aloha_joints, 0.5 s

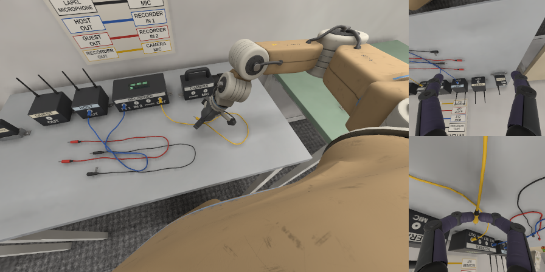R joints 75 45 -84 119 -69 -30 37, 415 -204 45, 40 22 -89, -47 88 1, 5, tips 0 -12 130, 0 10 130. L joints 96 80 -74 116 -80 2 17, 410 422 198, 47 -17 -87, 35 94 0, 126, tips 0 75 146, 0 -74 147. Torso joints 519. Base. Head -29 57. Camera 80 -33 525, 47 -27 -84, -49 -87 0
[1.675, 1.403, -1.286, 2.026, -1.394, 0.031, 0.295, 1.00, 0.000, 0.075, 0.146, 0.000, -0.074, 0.147, 1.306, 0.794, -1.462, 2.083, -1.196, -0.528, 0.644, 0.04, 0.000, -0.012, 0.130, 0.000, 0.010, 0.130, 0.519, 0.000, 0.000, 0.000, -0.514, 0.999]

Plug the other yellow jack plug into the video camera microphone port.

[1.675, 1.404, -1.285, 2.027, -1.394, 0.032, 0.295, 1.00, 0.000, 0.075, 0.146, 0.000, -0.074, 0.147, 1.440, 0.708, -1.603, 1.883, -1.274, -0.573, 1.118, 0.00, 0.000, 0.002, 0.121, 0.000, -0.011, 0.115, 0.519, 0.000, 0.000, 0.000, -0.513, 0.999]
